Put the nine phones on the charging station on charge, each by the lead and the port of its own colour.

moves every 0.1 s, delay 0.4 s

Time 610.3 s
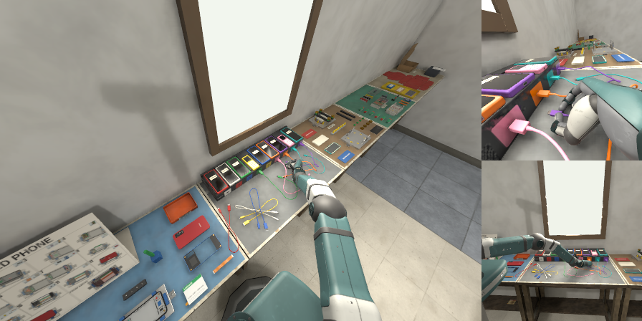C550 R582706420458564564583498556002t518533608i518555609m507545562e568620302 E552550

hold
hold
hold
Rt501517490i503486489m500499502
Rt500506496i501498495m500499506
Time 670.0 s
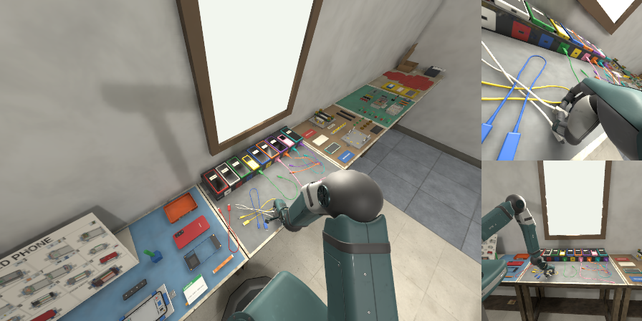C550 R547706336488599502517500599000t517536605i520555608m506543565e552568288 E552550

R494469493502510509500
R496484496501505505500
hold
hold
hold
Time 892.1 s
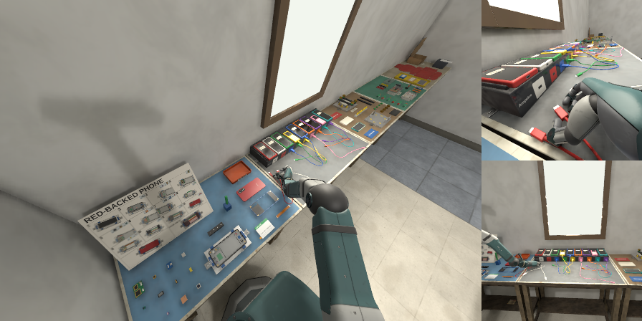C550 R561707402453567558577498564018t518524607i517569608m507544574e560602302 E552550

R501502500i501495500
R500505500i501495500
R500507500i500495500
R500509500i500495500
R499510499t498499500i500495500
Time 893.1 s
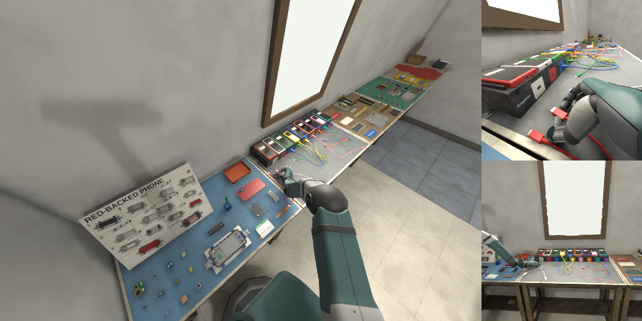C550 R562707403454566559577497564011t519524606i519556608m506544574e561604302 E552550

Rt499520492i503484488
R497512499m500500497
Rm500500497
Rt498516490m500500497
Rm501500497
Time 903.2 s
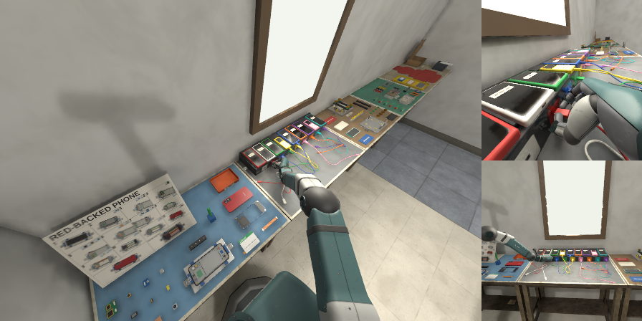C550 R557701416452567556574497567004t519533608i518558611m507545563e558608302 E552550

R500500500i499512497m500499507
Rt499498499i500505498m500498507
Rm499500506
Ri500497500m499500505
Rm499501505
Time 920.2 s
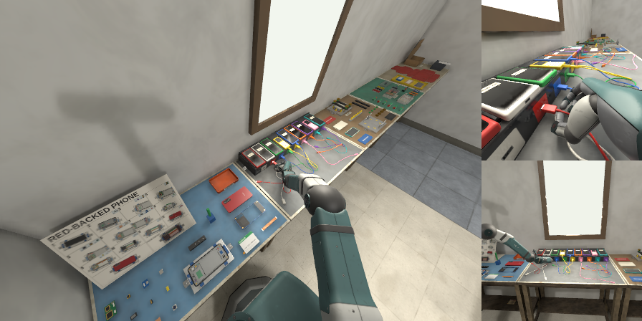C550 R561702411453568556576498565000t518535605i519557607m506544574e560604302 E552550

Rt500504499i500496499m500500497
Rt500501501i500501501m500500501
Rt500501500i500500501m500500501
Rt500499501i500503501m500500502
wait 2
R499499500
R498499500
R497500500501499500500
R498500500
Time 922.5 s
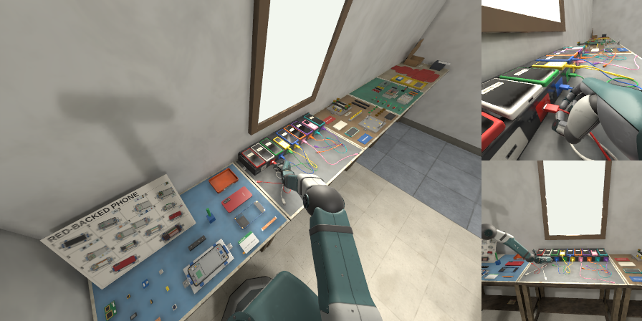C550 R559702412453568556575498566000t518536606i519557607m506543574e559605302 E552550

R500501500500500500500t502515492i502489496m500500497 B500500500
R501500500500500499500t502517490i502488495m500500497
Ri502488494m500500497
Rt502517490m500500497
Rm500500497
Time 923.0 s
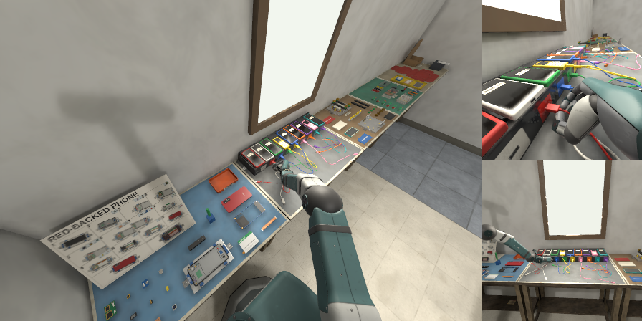C550 R558702412452568556575499566000t518537606i519554605m506543571e558605303 E552550

R501500502i502489494m500500497
Rt502515491i501490495m500500497
Rt502511494i501493497m500500497
R500500500t502509495i501496498m500500497
Rt501505498i500499501m500500497
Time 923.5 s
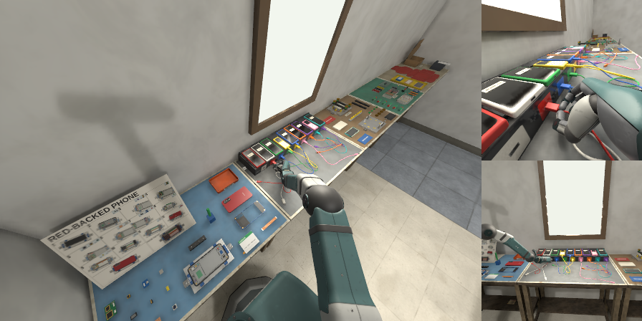C550 R559702412453568556575498566000t517538606i519552605m506544566e559605302 E552550

Rt500501500i499502502m500501499
R501500501t500502499m500501503
R499500501m500500506
Rm500499507
Rm500499506
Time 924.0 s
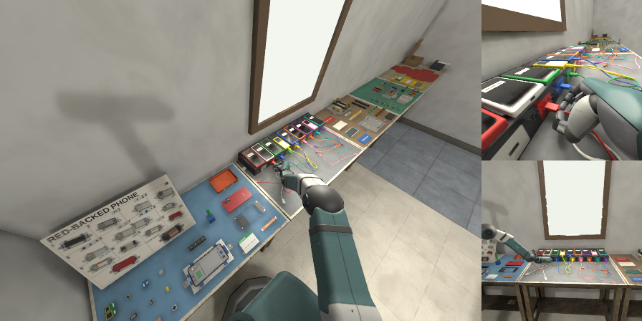C550 R559702411453568556575498566000t518538607i519554607m507544562e559605302 E552550

hold
R500500500
Rm500500501
hold
hold
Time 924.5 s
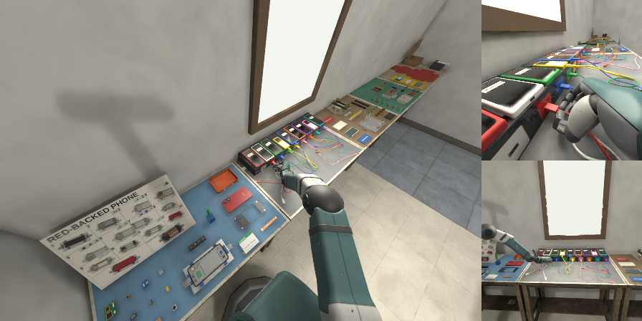C550 R559702411453568556575498566000t517539606i519555607m507543572e559605302 E552550

hold
Rt500499500i499501500m500501501
Rt500494501i499506501
Rt500489500i499511500m500500502
Rt500488501i499512500
Rt500492501i499510500
Rt500497499i499505500
Rt500499499i500501500
Ri500499500
R499499503500500500500
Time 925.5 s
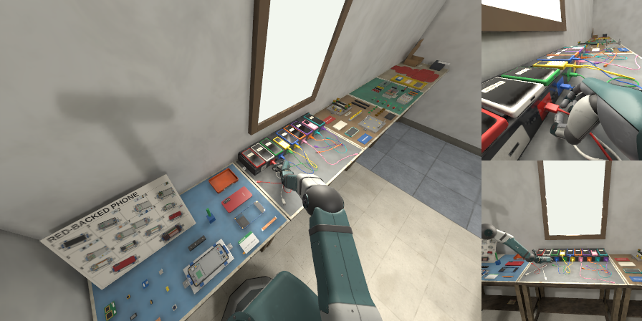C550 R559702411453568556575498566013t517527607i518567607m507543574e559605302 E552550

R496499508500499500500
R495499511
R495500510500499500500
R496500506
hold
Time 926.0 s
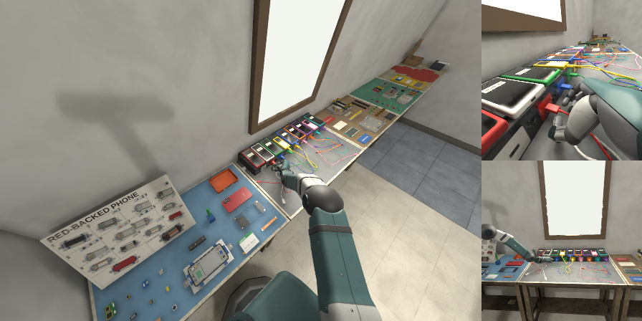C550 R558702414452568555574498567014t517526606i517568607m507543574e558606302 E552550

hold
Rt500505500i500495500
hold
Ri500495500
Rt500498500i501495500
Rt500497500i501495500
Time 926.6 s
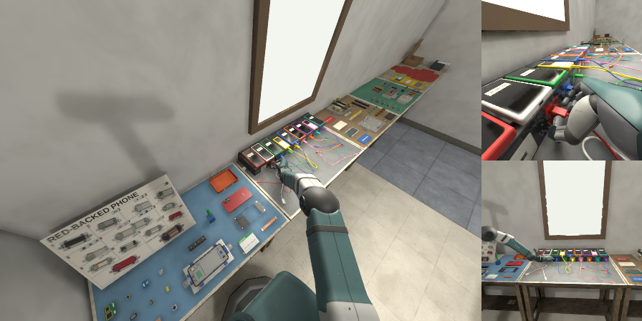C550 R556702416452568555574498567014t517526606i517568607m507543574e558608303 E552550

Ri501495500
Ri500495500
Ri499500500
R500500500t501507498i501495497m500500499
Rt502516494i503487492m500500497
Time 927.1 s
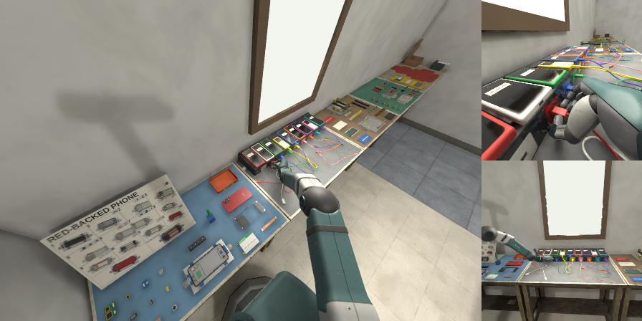C550 R556702416452568555574498567009t517527607i519559608m507543574e558608303 E552550

Rt502523489i504481487
Rt502523487i505479485m500500497
Rt502523487i505478485m500500497
Rt502523486i505477484m500500497
Rm500500497
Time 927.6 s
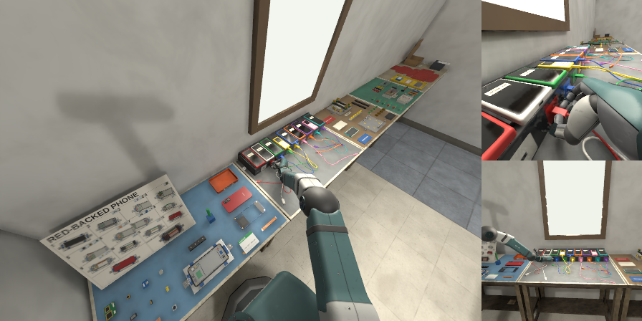C550 R556702416452568555574498567005t518531606i518558608m507543572e558608303 E552550

Rt503523485m500500497
hold
Rt503525483i506475481m500500497
R501500500t503526482i506474479
R502500499m500501498
R503500498m500501498
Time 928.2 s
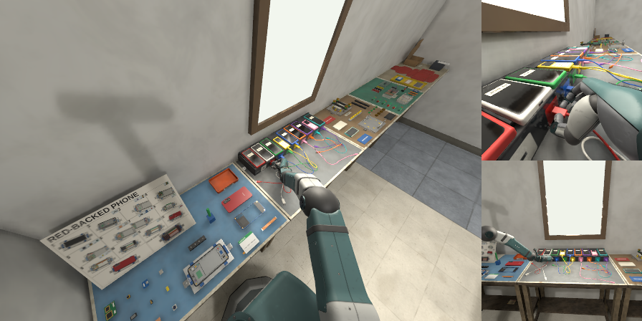C550 R557702416452568555574498567004t518532607i518558609m507543566e558608303 E552550

R504499497
R503500497
R504500497500501501500
hold
hold
R504500496t503526480i506474478m500501500
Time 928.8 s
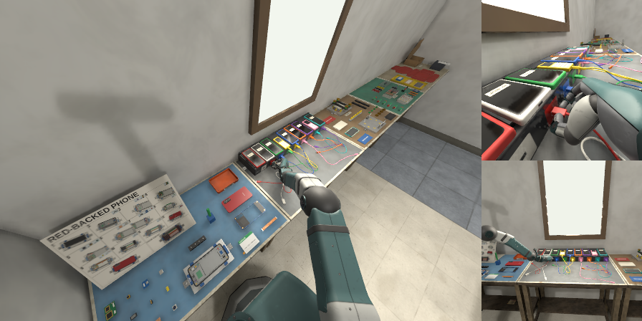C550 R558701415452568555574498567004t518532608i518558610m507544563e558607302 E552550

R505500494499501500500
R507500493
R507499492
hold
R502499496
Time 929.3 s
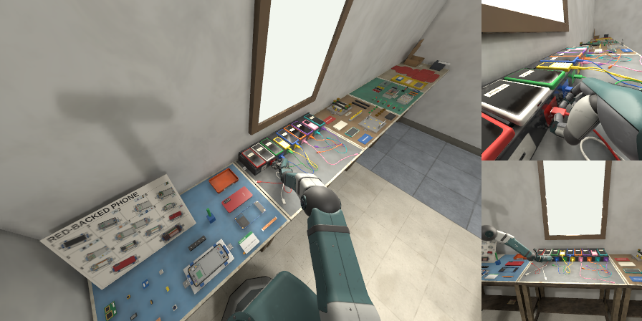C550 R558702414452568555574498567004t520532608i519557610m507545563e559606302 E552550

R498499500
hold
R499500500
hold
hold
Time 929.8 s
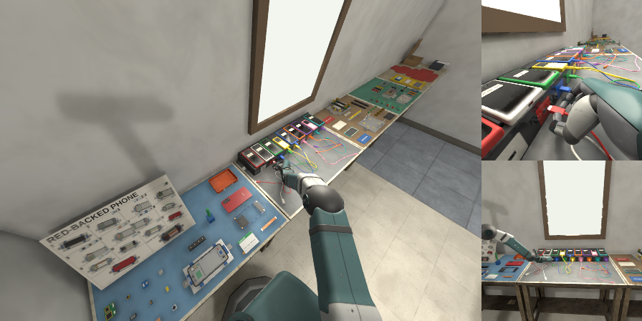C550 R559702413453569555575498566004t521533608i518557610m507545563e559605302 E552550

hold
hold
R501500499
R502500498499498497500
R503500497499497494500t499525481i506475479
R502500497499497495500
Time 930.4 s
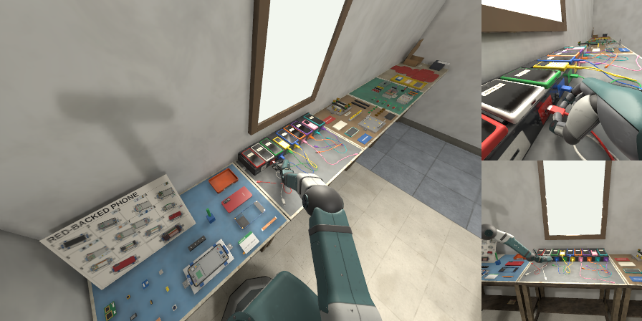C550 R559702413453568555575498566004t521533608i518557610m507545563e559605302 E552550

hold
R500500500500500500500
hold
Rt499523482i506476480
R500500502
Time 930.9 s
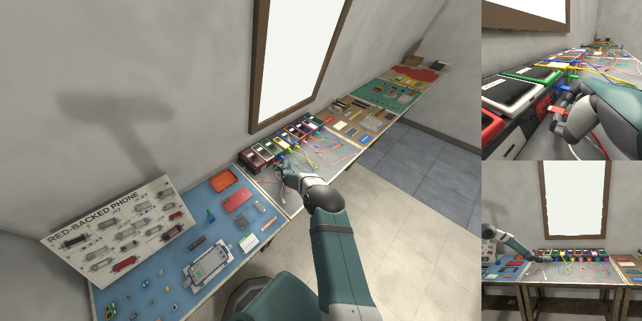C550 R560702412455572553572495569004t520533608i518557610m507545563e559604302 E552550

R499501504501500501500t498522484i505477482
R498501504
R498500503t498521484i505478482
R499499502t499521485
R499499501
R499498500
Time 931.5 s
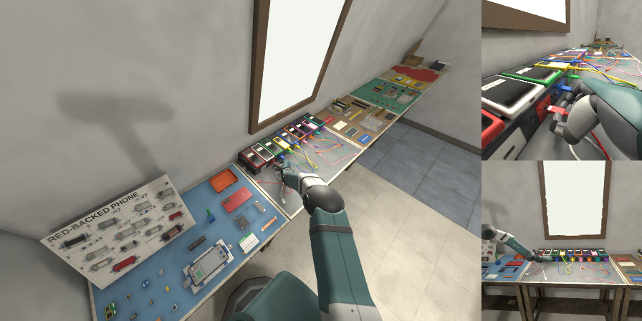C550 R560702413454571554573495568004t520533608i518558610m507545563e559606302 E552550

R498498499
hold
R499499501499500500500t501519486i505478483
R500500502
hold
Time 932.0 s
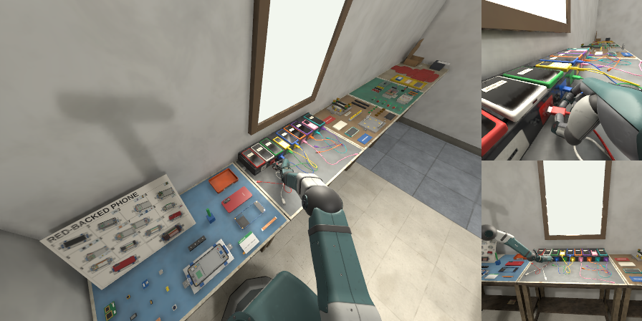C550 R559702414454571554573495569004t517533608i518558610m507545563e559606302 E552550

hold
hold
R499499500t502518488i505479484
Rt501514490i504482487
R498498501t500511492i503484489
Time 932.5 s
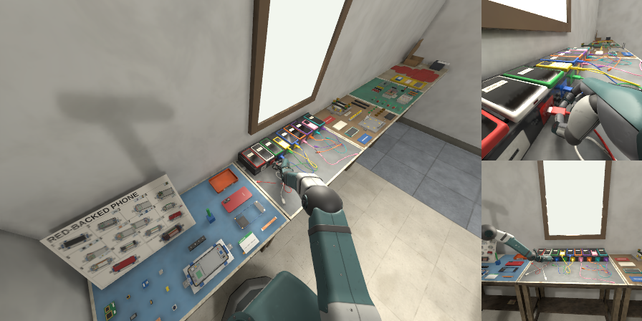C550 R559702414454571553572496569004t517533608i518558610m507545563e559606302 E552550

R498498501501500500500t500510493i503486490
R498498501t500508495i502487492
R497498501t501507495i501488492
Rt501506496i501489493
hold
Rt502507496i502489494
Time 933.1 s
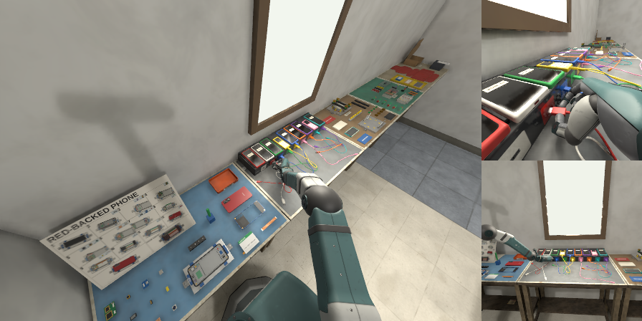C550 R558701414454571553572495569004t516533607i519558609m507545563e558606302 E552550

R499500500
Ri502489495
Rt502506497
hold
Rt502513493i503483490m500499501
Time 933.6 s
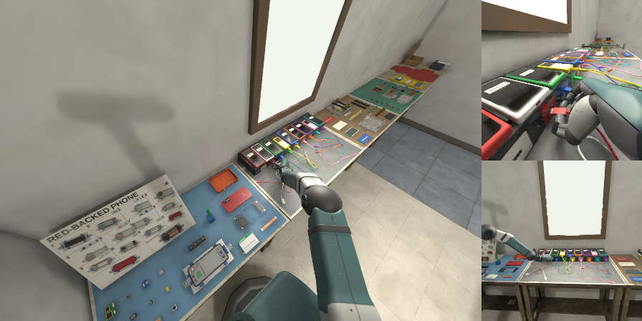C550 R558701414454571553572495569004t516533607i518559609m507545563e558605302 E552550

Rt504522487i506476483m500499502
R498500501t504526482i506472478m500500501
R497500502i506472477
R496500503500499500500t505527482m500500499
R495500504m500500499
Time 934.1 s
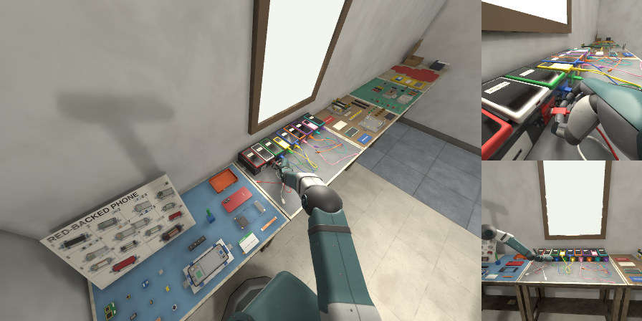C550 R558701414454571553572495569004t517533607i519558610m507545563e558605302 E552550

R495500505499499500500
R494500505
R494500506
R493500507
R494499506
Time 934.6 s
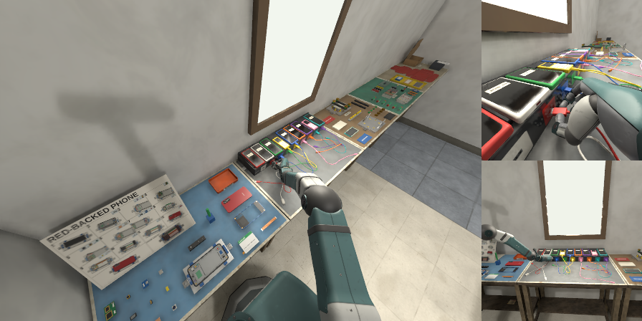C550 R557701415453571553572496569004t516533607i518559610m507545563e557606303 E552550

R496498504
hold
hold
R497497504
hold
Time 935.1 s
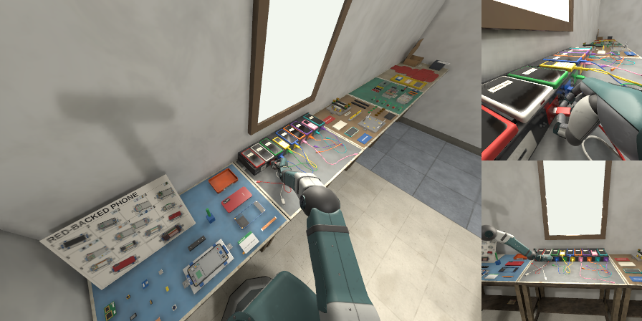C550 R556702415453571552572497570003t514534606i518559610m507545563e557607303 E552550

hold
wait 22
R500498502
R502498500501500499500
R504499498
R506500496t506525483i507472478
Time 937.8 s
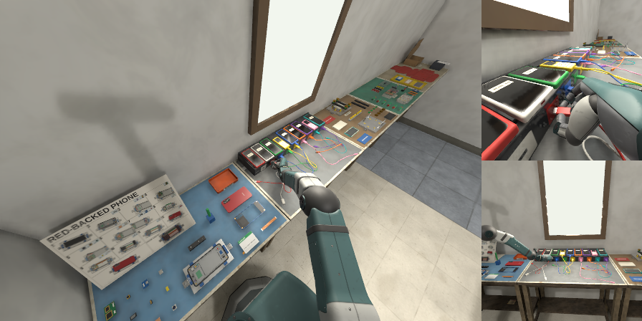C550 R556702415453571552572497570003t514534606i518559610m507545563e557607303 E552550

R506500497
R504500498500500500500
hold
R501500500500500500500
R502500499
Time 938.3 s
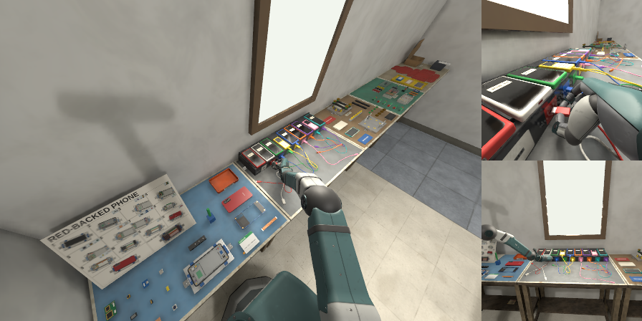C550 R558701414454571553572495569003t516534607i518558610m507545563e558606302 E552550

R508498497500502501500t505524483i507473479
R515496495501503502500t505524484
R518495494502504502500
R518495495502504502500i506474480
R511498497
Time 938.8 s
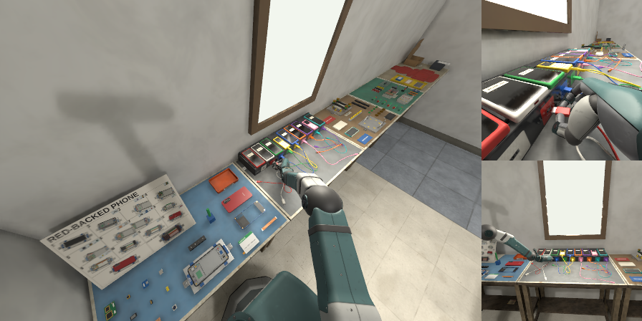C550 R561701413454571554573496568003t516534607i518558610m507545563e559605302 E552550

R505499499
hold
hold
hold
hold
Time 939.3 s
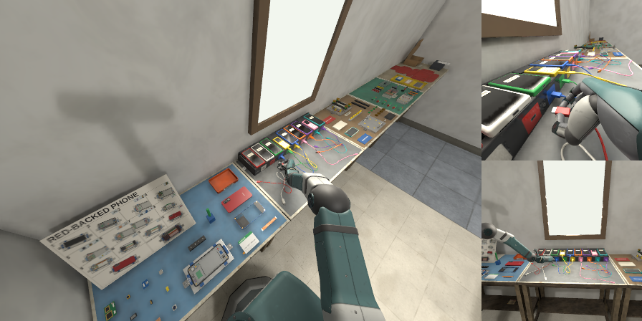C550 R566699412456569557576496564003t516534607i518558610m507545563e562603301 E552550

B496500500
B483500500
B468500501
R498498498501500500500 B459500502
R499498498 B460500502
B471500501
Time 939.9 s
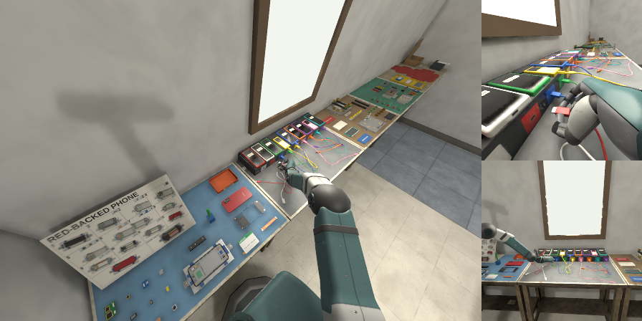C550 R566700412455569557576496564003t516534607i518558610m507545563e560603300 E552550

hold
hold
hold
hold
hold
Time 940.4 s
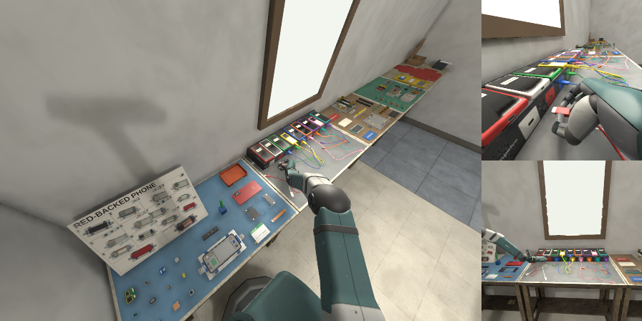C550 R567699412456568558577495564003t516534607i518558610m507545563e563603302 E552550

hold
hold
hold
R504501507500501502500
R509503515499503503500
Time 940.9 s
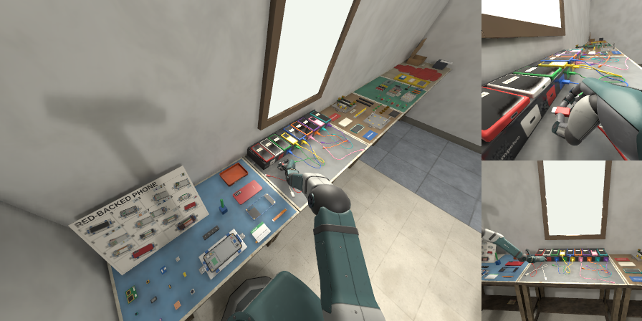C550 R567699412456568558577495564003t516534607i518558610m507545563e562603302 E552550

R512504519499504504500
R511504518499504504500
R511504518500504504500
R511503517500503503500
R508502511500502502500
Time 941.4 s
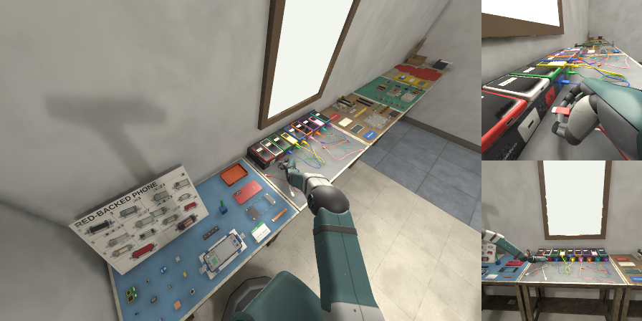C550 R569701417455567559579499562003t516534607i518558610m507545563e563608302 E552550

hold
hold
hold
R499500503
R497501506t504523485i506475481
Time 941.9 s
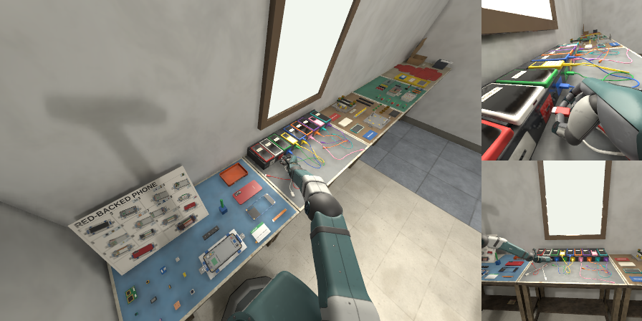C550 R573702424454566560581503558003t516534607i518558610m507545563e564618302 E552550

R496501506
R497501504t504522486i506475482
R498499502500500500500
R499498501
R498498500i506476482
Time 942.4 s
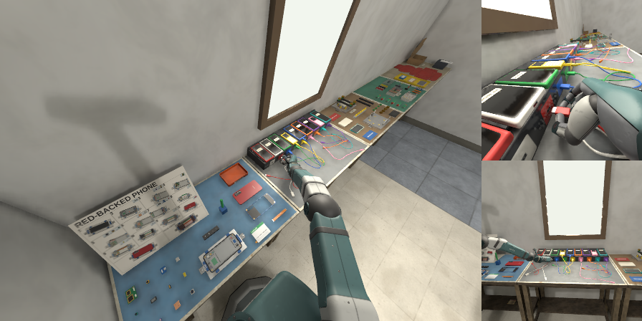C550 R572702425454565560581503558003t516534607i518558610m507545563e564621302 E552550

hold
R498498500500500500500
R499498501
hold
R499499502
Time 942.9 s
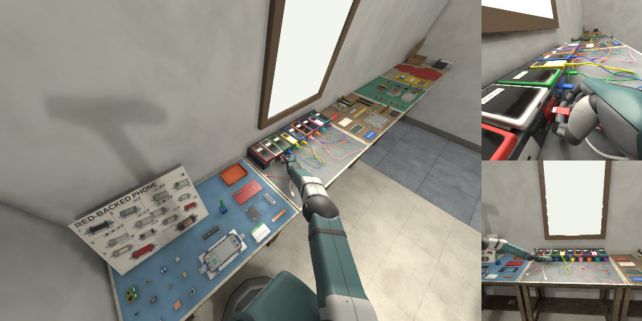C550 R572702426454565560581504559003t516533607i518558610m507545563e563621302 E552550

hold
hold
hold
Rt504518489i505479485
R498499501t504515491i504481488
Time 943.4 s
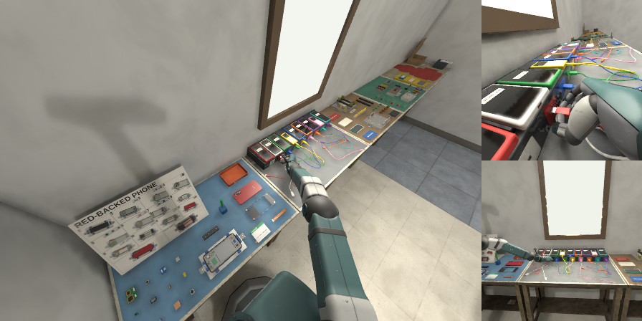C550 R571702426454565560581504559003t516534607i518558610m507545563e563622302 E552550

Rt503513493i503483490
R497498501t503511494i503485491
R497498501500499499500t503510495i502486492
Rt503509495
Ri500487492
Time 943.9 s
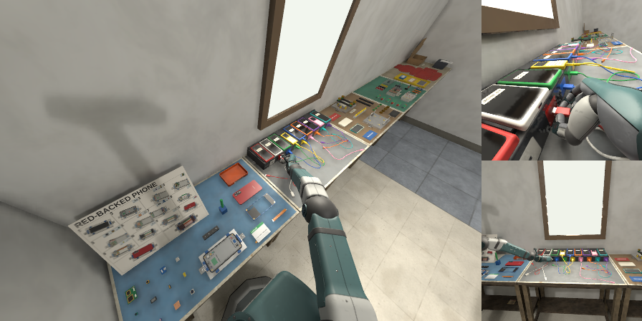C550 R571702426454565560581504559003t516533607i519558610m507545563e563622302 E552550

R497499500500500500500t503508496i496488493
hold
hold
hold
Rt503514492i503481488m500500502
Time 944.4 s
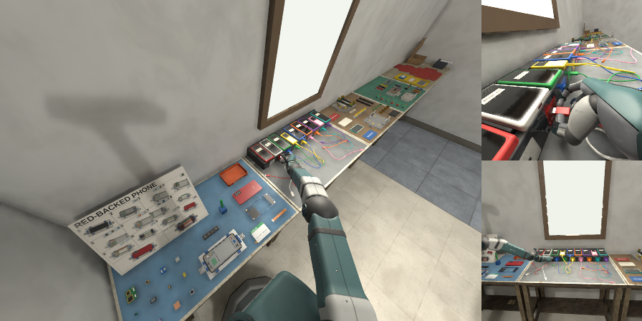C550 R571702426454566560581504559003t516533607i523558611m507545563e563622302 E552550

Rt504523486i505474481
R497500502t505527481i506471475m500500501
R496500503i507471475
R496500503500499500500m500500499
R495500504
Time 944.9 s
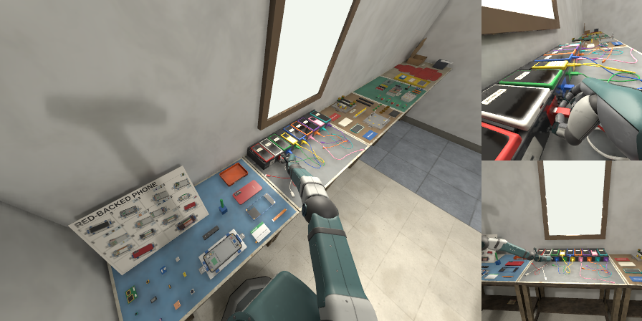C550 R571702426454566560581504559004t516533607i518559611m507545563e563622302 E552550

R494500504
R493500505
R492500506
R492500505500499499500
R492499504
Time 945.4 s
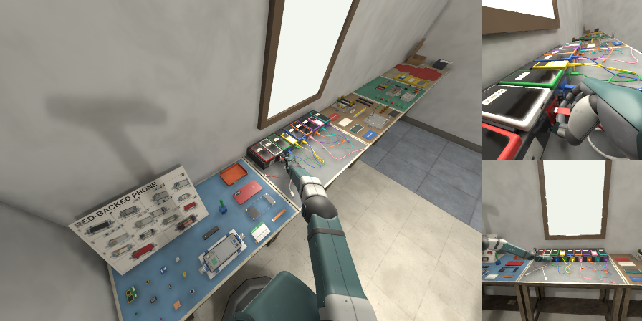C550 R570702427453566559581504559003t515534606i518559611m507545563e563623303 E552550

hold
hold
hold
R495499502
R497499501
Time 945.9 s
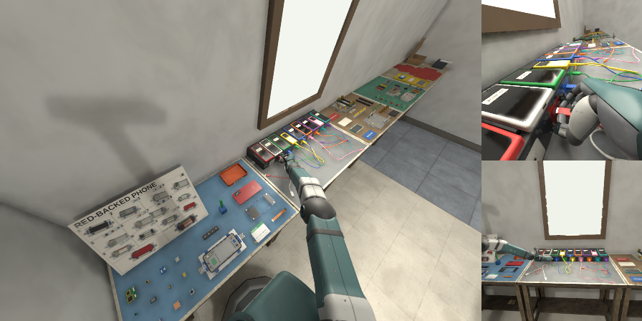C550 R569702428453566559580504560003t513535606i518559611m507545563e562625302 E552550

R498499500
R500499500500500500500t506520488i506475483
R500499500t502507496i502490495
Rt500499500i500501500
R500500500t500497501i500503500
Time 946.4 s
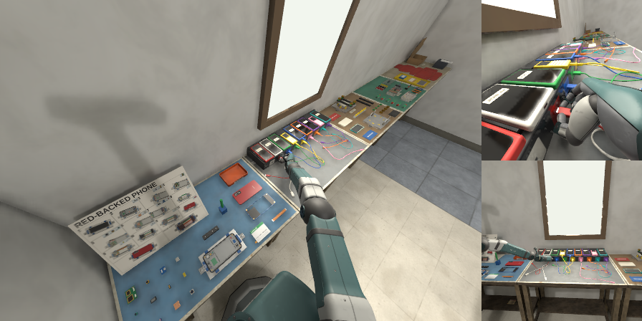C550 R570702428453566559580504560003t514535606i518559611m507545563e562624302 E552550

Rt499495500i499505499
Rt500489500i498512497m500499505
R500501499t502489500i499509497
Rt503496500i500504499m499499510
Rt503501500i500499500m499500508
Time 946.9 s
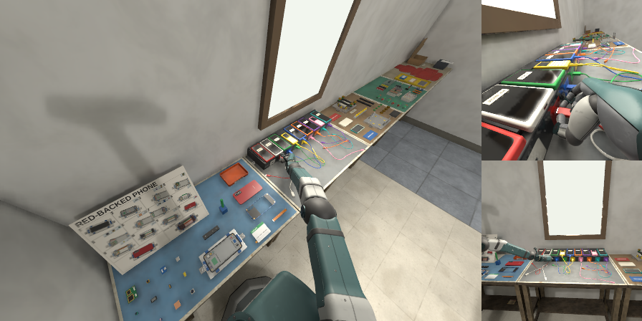C550 R571702428453566559580503559006t514532607i518561611m507545563e563624302 E552550

R499500501i500498500m499501509
R498501501m500501508
Rm500501508
hold
R498502501
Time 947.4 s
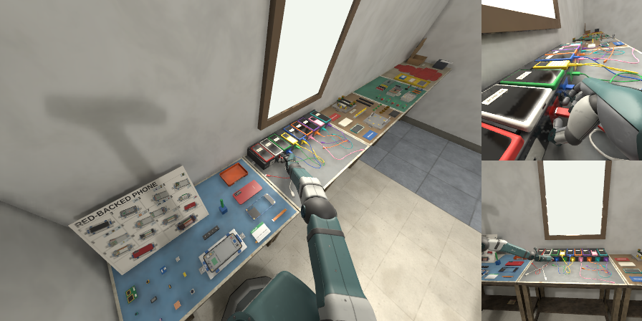C550 R571702428454566559581503559017t517524607i517569608m506543572e563624303 E552550

R500503498500499499500
R504503495500499498500
R506504492500499497500
R508502491500499497500
R508502489500500498500m500502500
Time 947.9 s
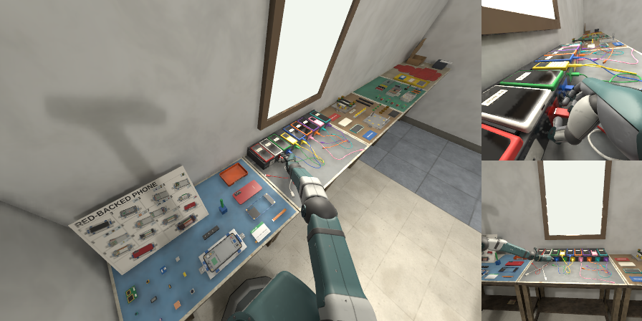C550 R571701427454566559580503559016t517525607i517569608m506543577e563622303 E552550

R508503489500500498500
Rm500501499
R502500498
Rm500500499
Rt500511500i501489500m500498496
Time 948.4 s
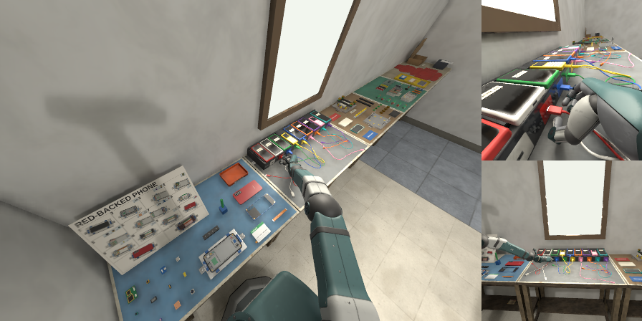C550 R574702423456568559580499560017t517525607i517569608m506545579e565617302 E552550

Rt500502499i500497499m500498496
Rt501503499i501496499
Rt500501499i500499499
Rt500500499i500496499m500500498
Rt500502500i500496500m500500499
